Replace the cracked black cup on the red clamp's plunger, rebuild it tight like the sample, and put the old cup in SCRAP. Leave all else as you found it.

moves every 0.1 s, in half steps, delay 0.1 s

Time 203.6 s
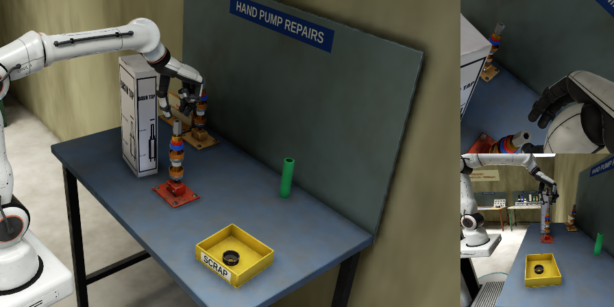C529 R474657606501600500572500570037t521537676i533595678m509596678r486557593l470556584e376600510

R498498431502468501500
R500506423502468501500
R499510420501466503500
R499510425499466502500
R501508439497468501500
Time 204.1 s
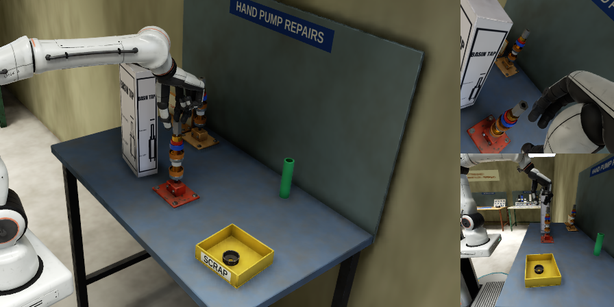C529 R473657587501600501546499589037t521537676i533595678m509596678r486557594l470556584e371600506

R500506456497470501500
R500504476498482504500
R500502491498494504500
hold
hold
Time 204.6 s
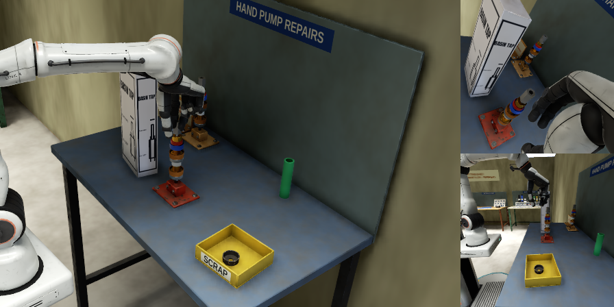C529 R474659579501600501530499595037t521537676i533595678m509596678r486557594l470556584e372600507

hold
hold
Rt508503501i501508501m500502500
Rt543524495i503537500m501524505r499499512l500500502
Rt568551477i504575486m500555504r497517554l499500523
Rt564575453i503585470m499595484r491581576l487533559
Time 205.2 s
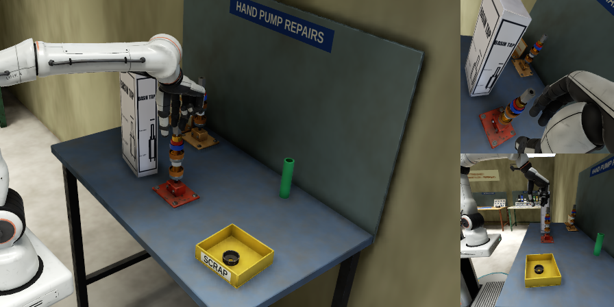C529 R473659579500600500530500595044t548549676i535618679m509609682r486555601l470556586e373600507

R500498500t524582438i501568462m497588470r490641536l475594551
Rt487565448i500533475r492629491l473614513
Rt484534472i500512489r498558479l480576486
Rt493510491i500499501m499507493r500512490l495523486
Rt498493510i502487512m500463521r501485511l497502497
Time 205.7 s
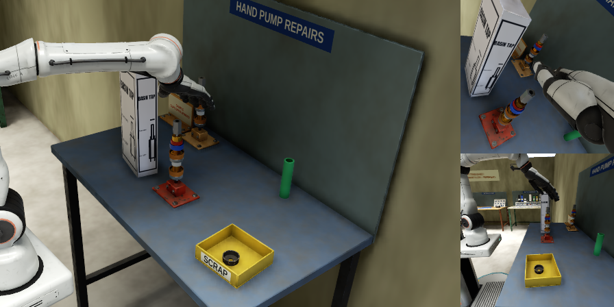C529 R474659579500600500530500595038t583645606i538700642m506708654r476695649l441665631e373600507

Rt490482521i503477519m500384515r505422522l505466516
Rt477474525i503463525m501352460r509365483l520408504
Rt468477517i502471518m501392420r509379428l527392458
Rt474483508r505438419l519427433
Rt485491504i500492504l509480445
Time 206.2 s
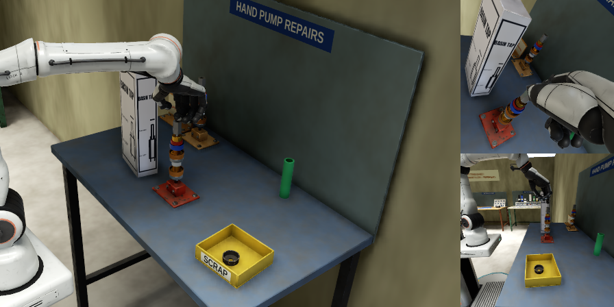C529 R474659579500600500530500595000t555618633i541661670m507556611r485553614l462557615e373600507

Rt496495502m500500490l504500481
Rt499497500m500502493r500502492l502501493
R498514499500490500500l501501497
R498538499500476500500t500499499r500500497l500501498
R500554500500466500500r500500499
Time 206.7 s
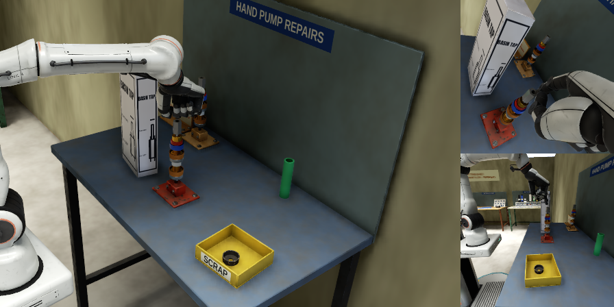C529 R473661579501600500525500597000t546611634i541656672m507557591r486554584l469553577e373600507

R502554501500464500500
R500544511498472499500
R496536529
R500530539i503492503
R511526538i503491503
